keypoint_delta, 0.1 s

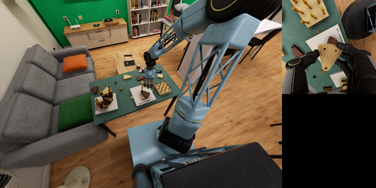R 70 670 577, 0 100 -2, -13 -2 -99, 61, tips 0 -40 175, 30 31 177, 0 44 178, -30 30 177. Base. Camera 1639, 0 83 56, 100 0 0

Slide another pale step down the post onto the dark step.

R500501500498501486502501515t500526493i500491498m500477496r500488496 B500500500
